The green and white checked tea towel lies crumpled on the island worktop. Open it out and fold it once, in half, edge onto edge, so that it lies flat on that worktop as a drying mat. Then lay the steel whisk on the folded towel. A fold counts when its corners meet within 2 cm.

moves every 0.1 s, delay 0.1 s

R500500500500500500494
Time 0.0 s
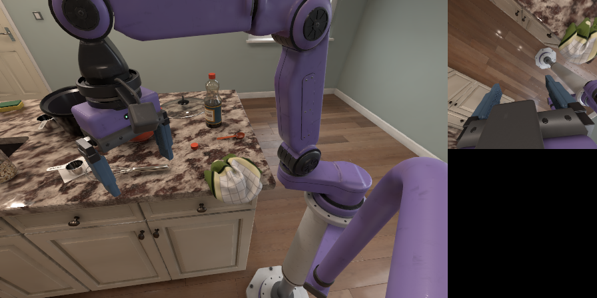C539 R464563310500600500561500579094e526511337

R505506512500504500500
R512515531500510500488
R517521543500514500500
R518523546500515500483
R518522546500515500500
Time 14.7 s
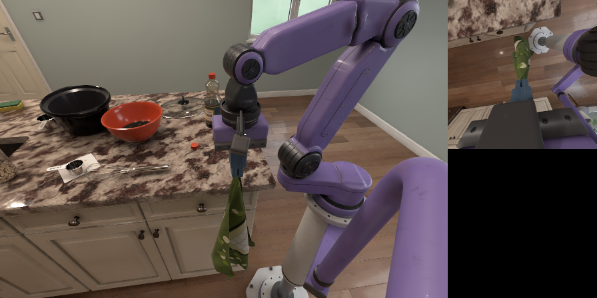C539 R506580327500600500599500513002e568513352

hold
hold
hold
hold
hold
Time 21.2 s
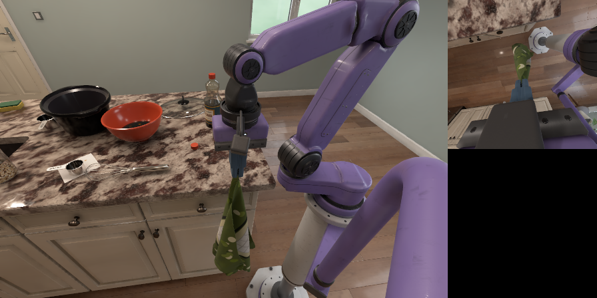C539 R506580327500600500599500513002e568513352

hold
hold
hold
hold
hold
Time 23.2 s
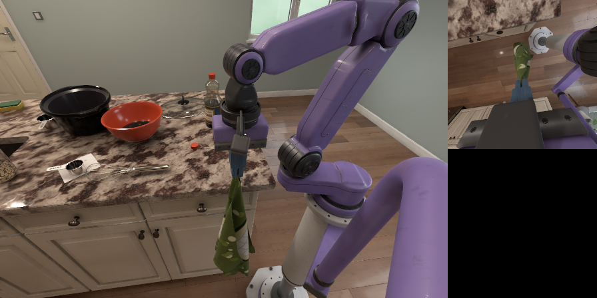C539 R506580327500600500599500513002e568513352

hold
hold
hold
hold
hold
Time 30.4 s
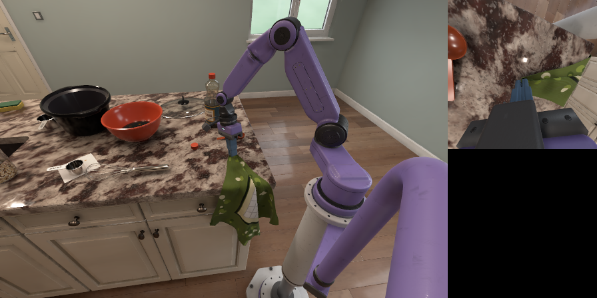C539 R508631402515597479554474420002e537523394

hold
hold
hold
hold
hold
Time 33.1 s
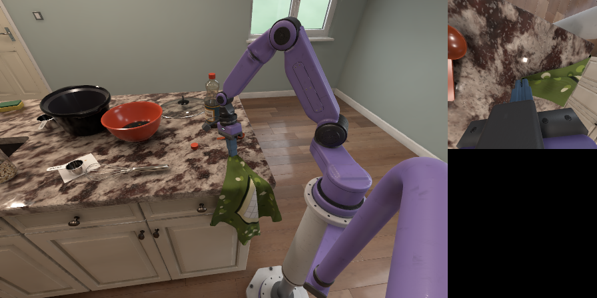C539 R508631402515597479554474420002e537523394

R508493488498498498500
R515485477496498497500
R518482473496497496500
R518482472496497496500
R518482472495497495500
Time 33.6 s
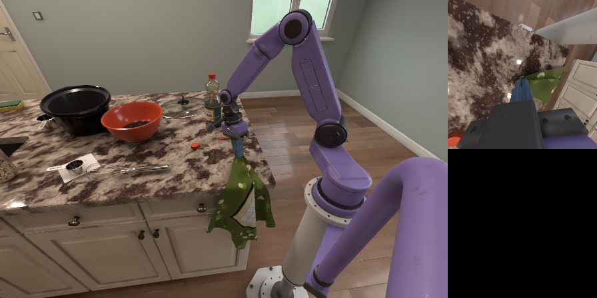C539 R515623391521594474556467424002e543518387

R519483473495497495500
R520485473496496496500
R521488474496496496500
R522492476496496497500
R523495478497495498500
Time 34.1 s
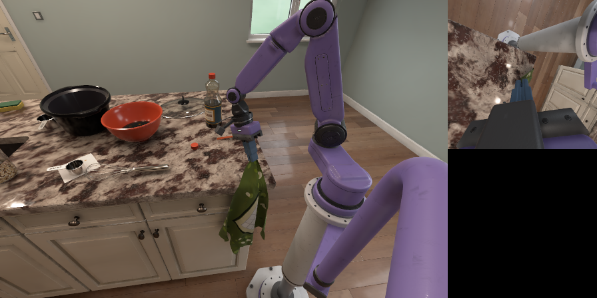C539 R527616376530590469559457431002e551513380

R523498478498494498500
R524500478498494498500
R524500480497494498500
R523501481497494498500e511499494
R521504484498494498500e507501496
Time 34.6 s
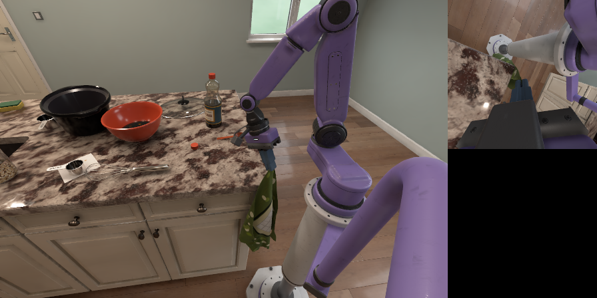C539 R538616366536588469564453440002e556511376

R519508488499495498500
R515512492500496500500
R511515496501498502500
R509518500501499503500
R507520503501499504500
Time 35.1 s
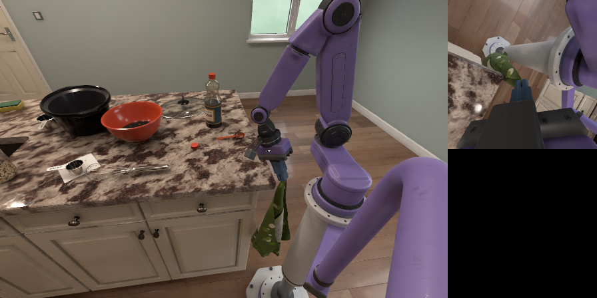C539 R547622361538588472569453444002e557511374

R506522504501499504500
R505521504502499503500
R503512503
hold
R500500500
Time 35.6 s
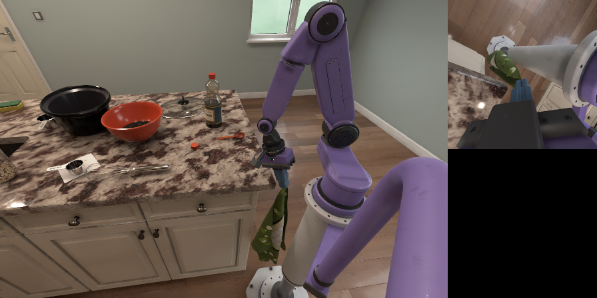C539 R550631363534590474571457444002e551515375

hold
R500500500
hold
hold
hold
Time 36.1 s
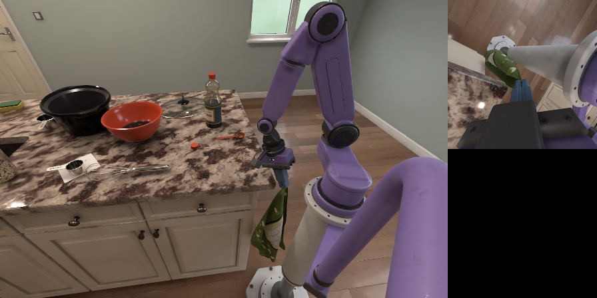C539 R550631363534591474571458444002e551515375

hold
hold
hold
hold
hold
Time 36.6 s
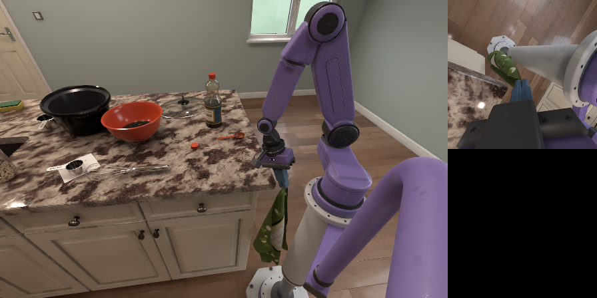C539 R550631363534591474571458444002e551515375

hold
hold
hold
hold
hold
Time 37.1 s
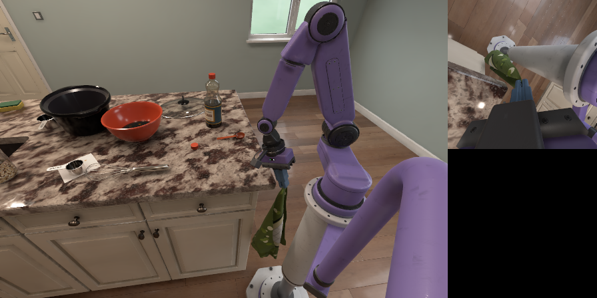C539 R550631363534591474571458444002e551515375

hold
hold
hold
hold
hold
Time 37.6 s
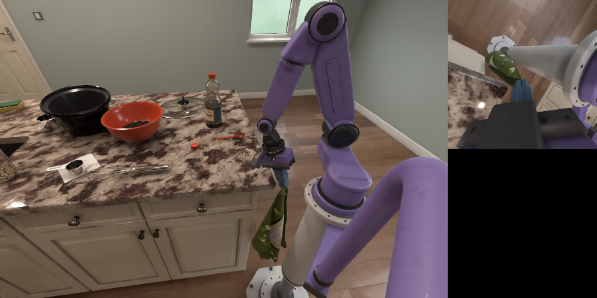C539 R550631363534591474571458444002e551515375

hold
hold
hold
hold
hold
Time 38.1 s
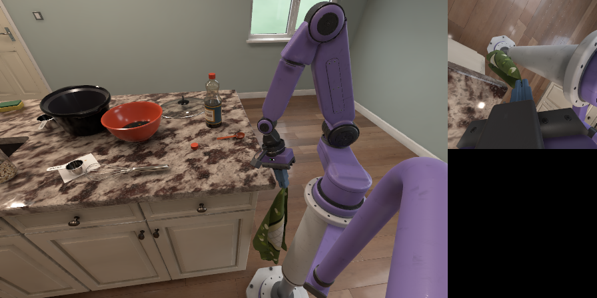C539 R550631363534591474571458444002e551515375

hold
hold
hold
hold
hold
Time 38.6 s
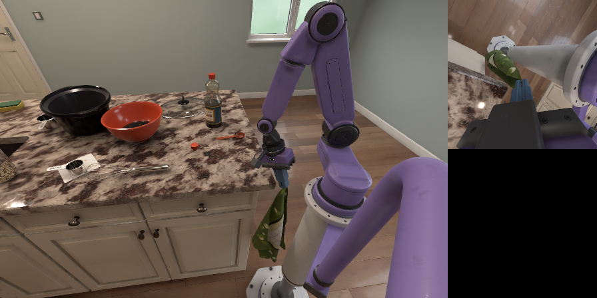C539 R550631363534591474571458444002e551515375

hold
hold
hold
hold
hold
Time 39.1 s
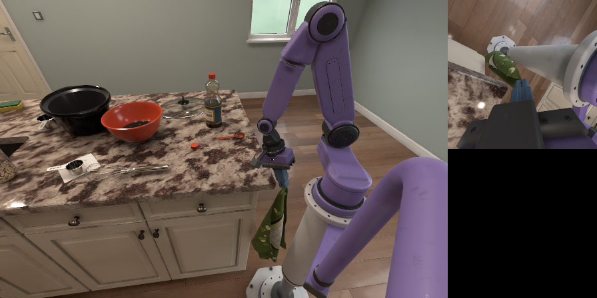C539 R550631363534591474571458444002e551515375

hold
hold
hold
hold
hold
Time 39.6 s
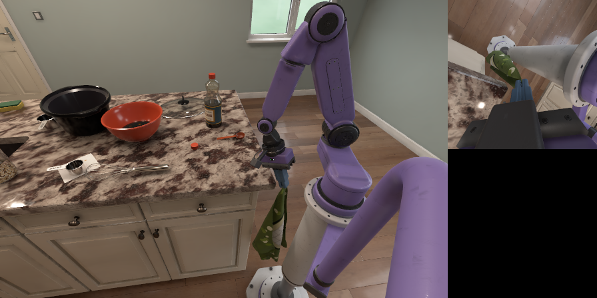C539 R550631363534591474571458444002e551515375

hold
hold
hold
hold
hold
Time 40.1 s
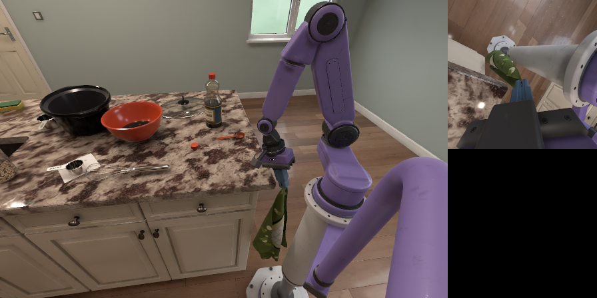C539 R550631363534591474571458444002e551515375

hold
hold
hold
hold
hold
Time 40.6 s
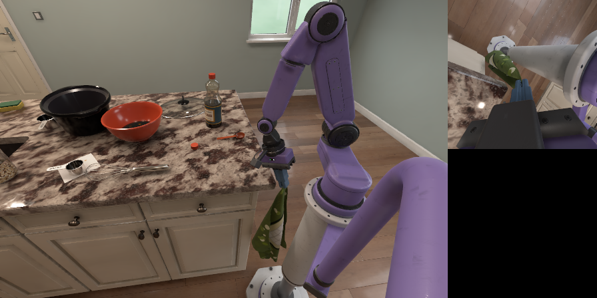C539 R550631363534591474571458444002e551515375

hold
hold
hold
hold
hold
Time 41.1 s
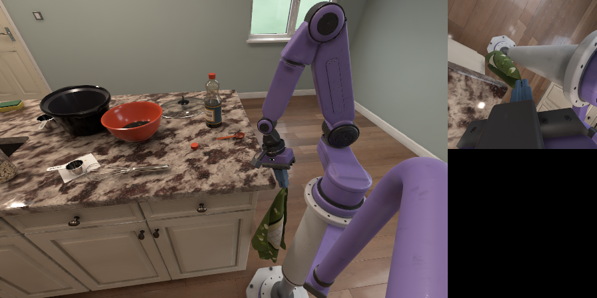C539 R550631363534591474571458444002e551515375

hold
hold
hold
hold
hold
hold
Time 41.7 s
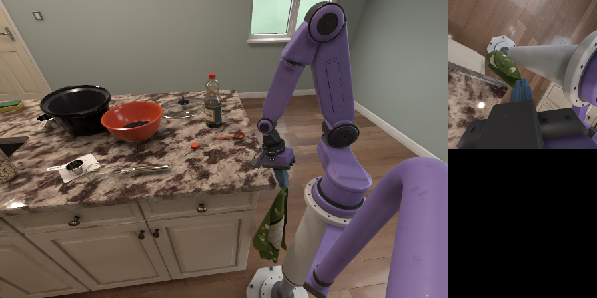C539 R550631363534591474571458444002e551515375

hold
hold
hold
hold
R493500505
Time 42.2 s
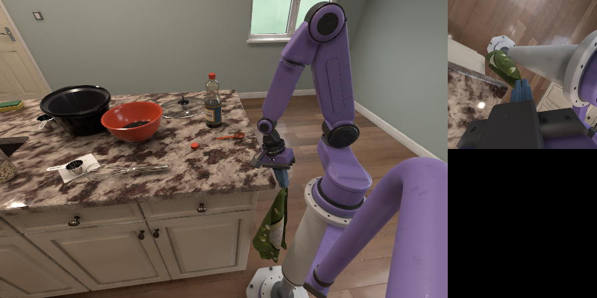C539 R550631363534591474571458444002e551515375

R486500511
R484500513
R485500512
R485501512e488502507
R485500512e488502507
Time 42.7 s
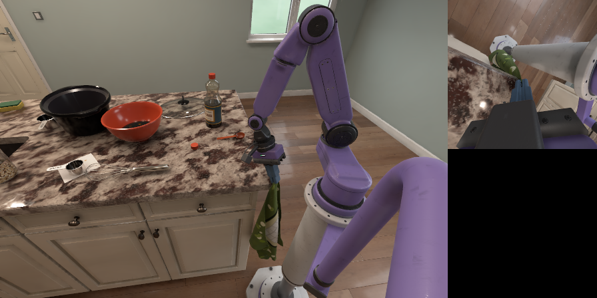C539 R543631368534590474571457445002e548517378

R484500512500499501500
R484500512
R484500512
R484500513501500501500
R481500515502500502500
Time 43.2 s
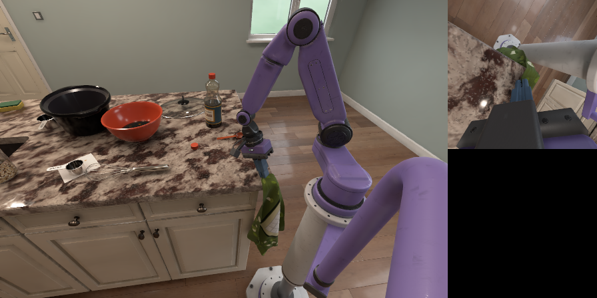C539 R534631375533591474572458445002e543518382

R478500517503500503500
R477500518503500503500
R477500518503500504500
R477500518503500504500
R476500518503500504500
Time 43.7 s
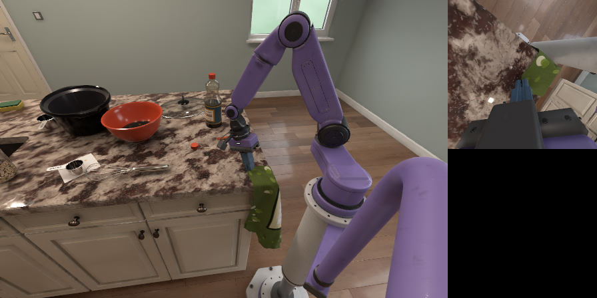C539 R522631384528594479574465443002e540520385

R476500518503500504500
R477500518503500503500
R477500517503500503500
R478499516503500504500
R487499511
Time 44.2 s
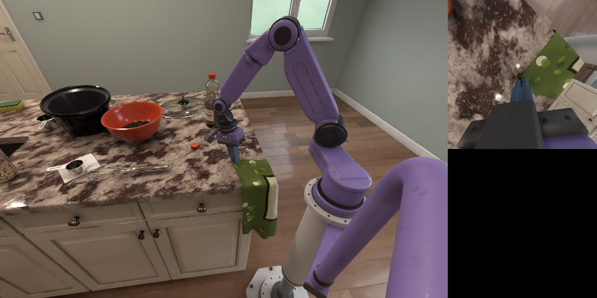C539 R509631394522596484576472441002e535523388

R496500504
hold
hold
hold
hold
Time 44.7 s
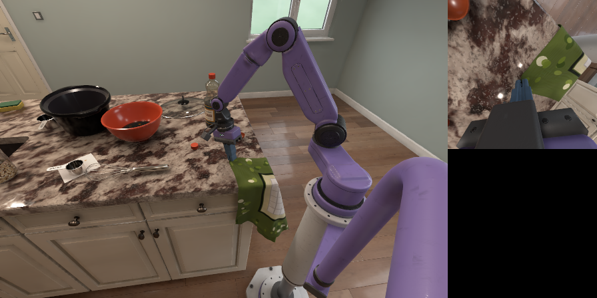C539 R507631396521597484577474441002e534523389

hold
hold
hold
hold
hold
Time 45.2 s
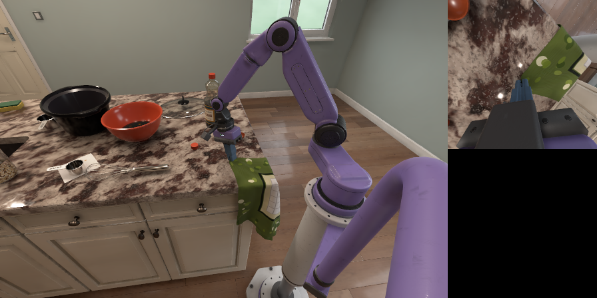C539 R507631396521597484577474441002e534523389

hold
hold
hold
hold
hold
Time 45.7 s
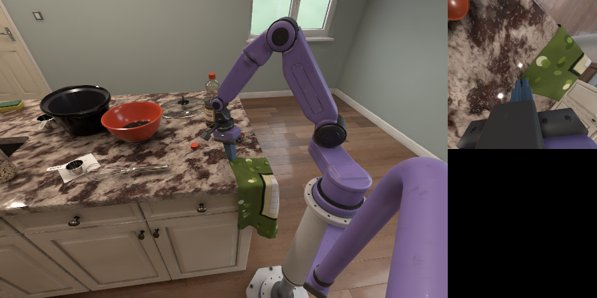C539 R507631396521597484577474441002e534523389

hold
hold
hold
hold
hold
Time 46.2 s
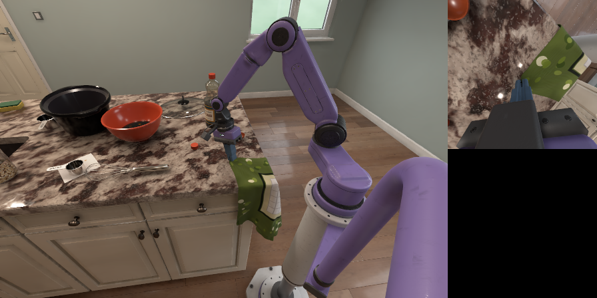C539 R507631396521597484577474441002e534523389

hold
hold
hold
hold
hold
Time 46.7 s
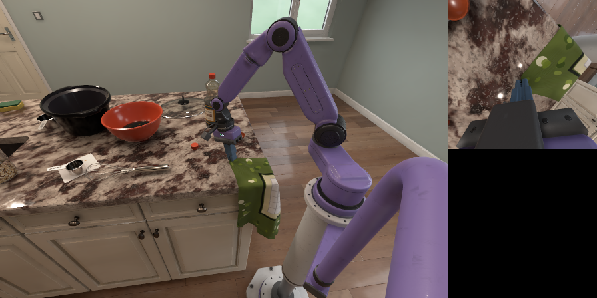C539 R507631396521597484577474441002e534523389

hold
hold
hold
hold
hold
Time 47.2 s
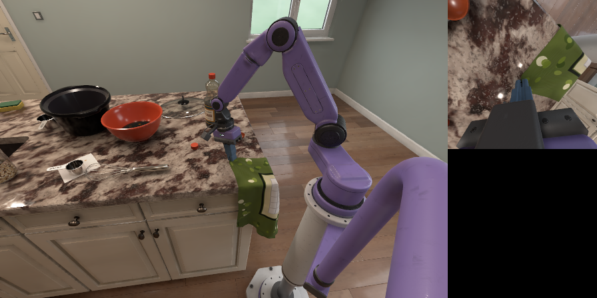C539 R507631396521597484577474441002e534523389

hold
hold
hold
hold
hold
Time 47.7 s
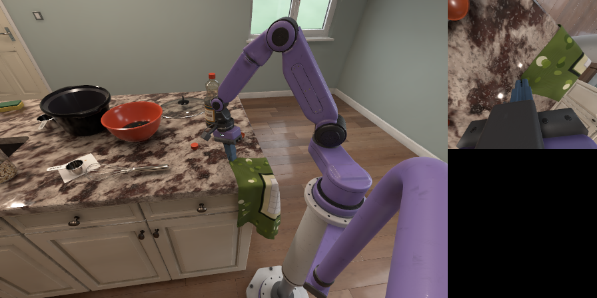C539 R507631396521597484577474441002e534523389

hold
hold
R489499508501500502500
R478497516503500504500
R474497519504500504500
R475497519504500505500
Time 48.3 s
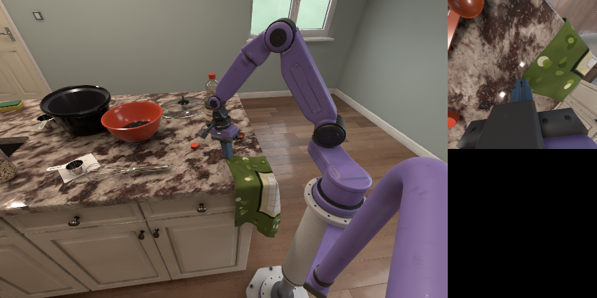C539 R502630399518597486577478441002e533524390

R476495519504500505500
R476493519504500505500e497506505
R477491517503500504500
R480487516503500504500
R481482514502500503500
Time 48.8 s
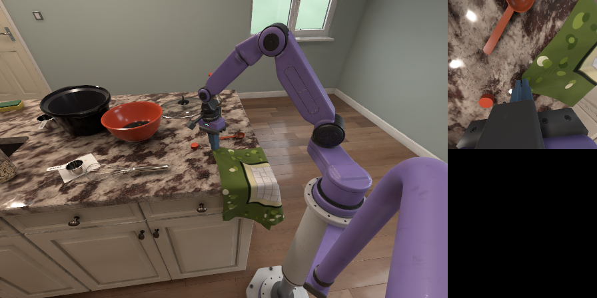C539 R489627409510599493579488439002e530527392

R482478513502500502500
R483476513502500502500
R484475512502500502500
R485474512502500502500
R485474512501500502500
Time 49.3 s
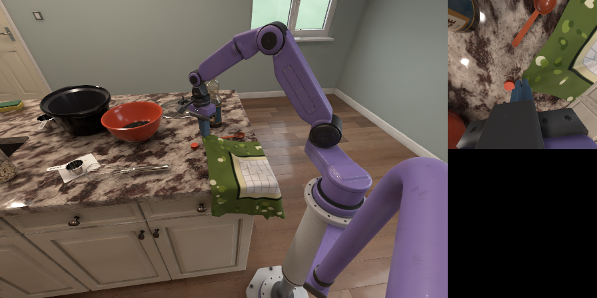C539 R478613417505600497579494439002e529525393

R485474512501500502500
R484474512502500502500
R484474513502500503500
R486477511
R492486506501500501500
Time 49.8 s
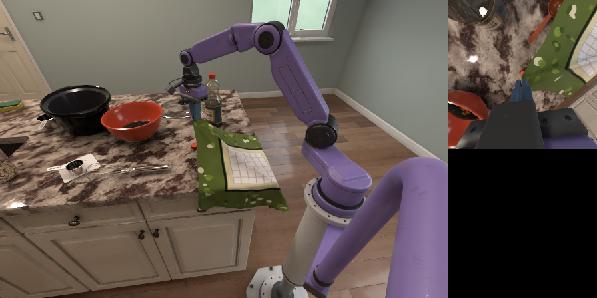C539 R470599424500600499579499439002e527526394

R497495502
hold
hold
hold
hold
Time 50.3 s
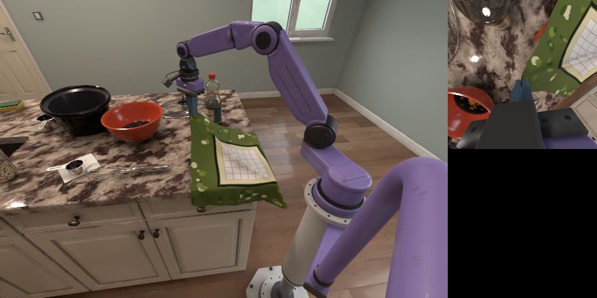C539 R468596425500600500579500439002e526526394

hold
hold
hold
hold
hold
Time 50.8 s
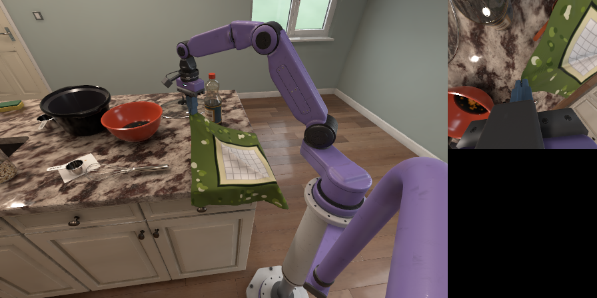C539 R468596425500600500579500439002e526526394

hold
hold
hold
hold
hold
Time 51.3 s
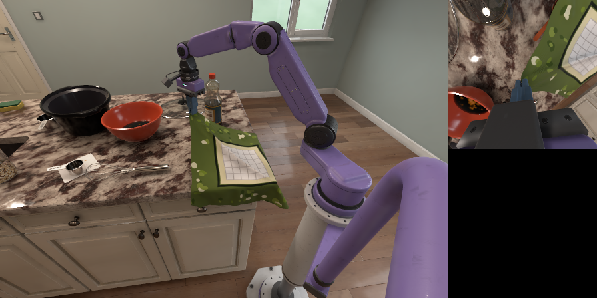C539 R468596425500600500579500439002e526526394

hold
hold
hold
R495494505
R489487510500501500500
R487485512
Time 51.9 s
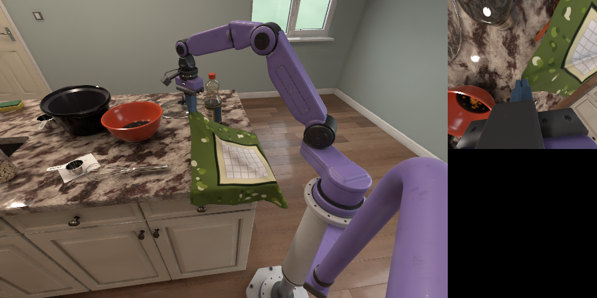C539 R467595427500600500579500439002e526526394

R488485513500502500500
R488485513
R487485512500501500500
R487486512500501500500
R487486513500502500500
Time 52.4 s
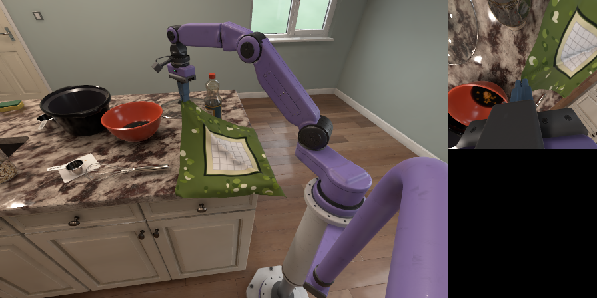C539 R459586433500600500577500437002e518532398

R487485513
R489486511500501500500
R493492507
hold
R500499500
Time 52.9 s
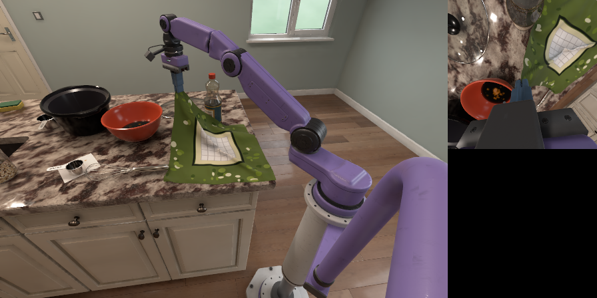C539 R454580439500600500576500435002e507543402

R500499500
hold
hold
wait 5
R497505486500506500500
R495509472500511500500e513481485
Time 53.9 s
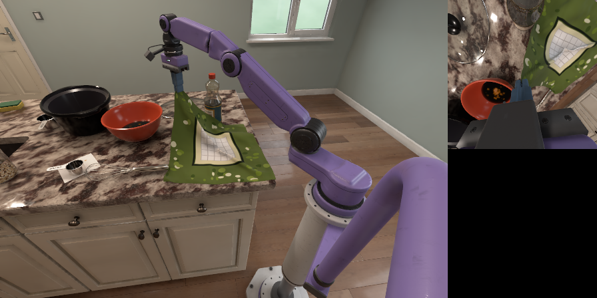C539 R454580439500600500576500435002e507543402

R494510467500512500500e512482483
R495511468500513500500e508485483
R494511467500513500500e506487483
R494511468500513500500e504490484
R495513470500513500500
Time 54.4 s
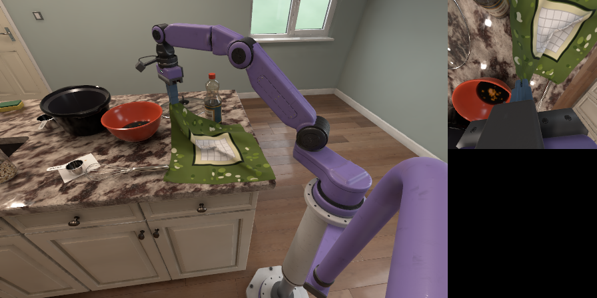C539 R451586420500600500557500418002e512533391

R497516472500513500500
R498518475500512500500
R499519478500511500500
R500521481500511500500
R501523482500511500500
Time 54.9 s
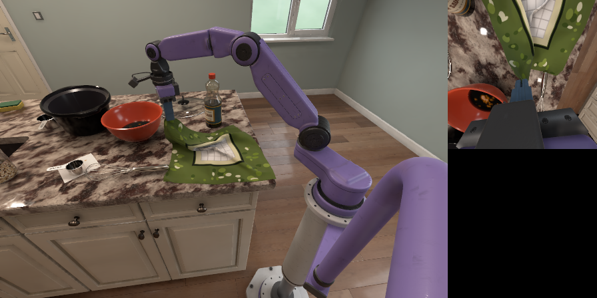C539 R450595407500600500539500408002e513530386

R501525482499511500500
R501525482499511500500
R501524482500511500500
R501522484500510500500
R501514490500506501500
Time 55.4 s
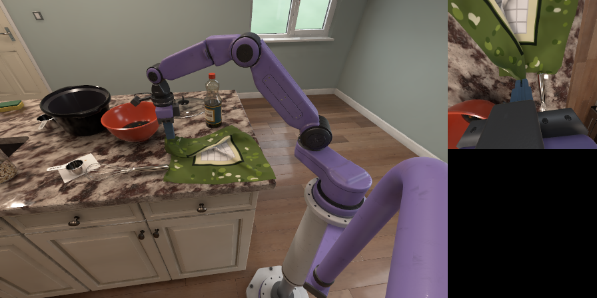C539 R450608397501600500518500402002e512530382

hold
R500499500500500500500
hold
R500500500
hold
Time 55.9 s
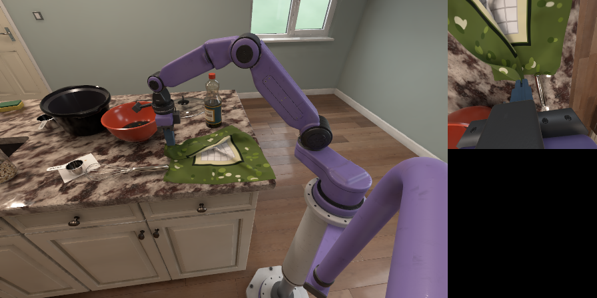C539 R451612395500600500513500401002e512530381

R502504497502501500500
R506511492505502500500
R508514490507502501500
R507511492506501501500
R505508495505501500500
R504508496504502500500e495493491
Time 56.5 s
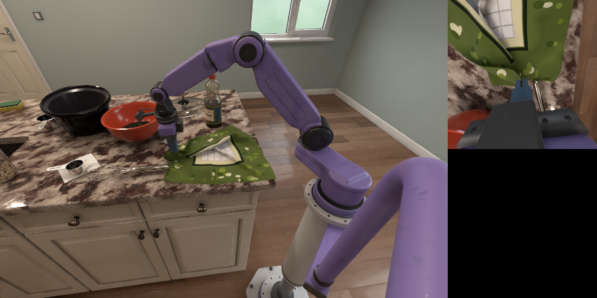C539 R454617391499600509511509401002e513529377

R504508495504501500500e490486486
R503507496504501500500e488486483
R503506497503501500500e489489483
R505505496502501500500e491491482
R505505496503501500500e492494482
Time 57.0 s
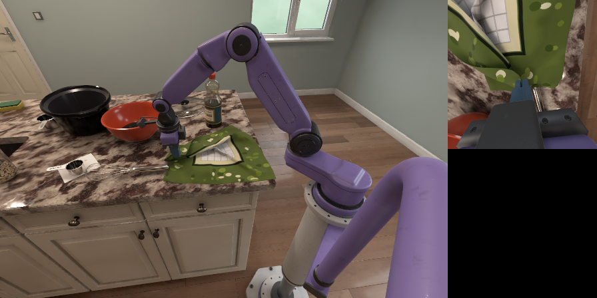C539 R456621389499599516508516402002e508522368

R503505497503501500500e493497484
R503505498503501500500e494499486
R504506498503501500500e494500484
R505507498504501500500e494501481
R505507497504501500500e495503480
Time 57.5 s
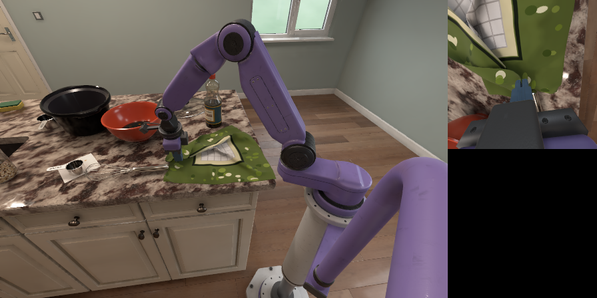C539 R457624387499598520507520402002e505522361

R505507498504501500500e497504480
R505507498504501501500e498507481
R505507499504501501500e500508481
R505507499503501500500e501509484
R506506500503501500522e502508488
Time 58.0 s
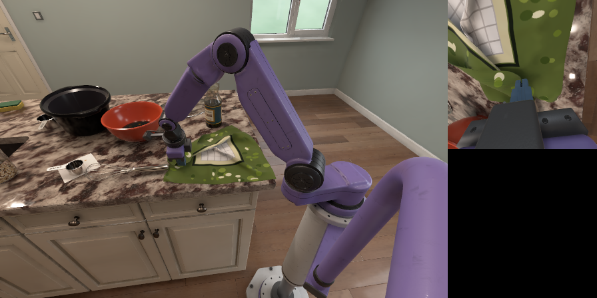C539 R460628386499596528505528404002e504526349

R504504500e502505493
R501501500
hold
hold
hold
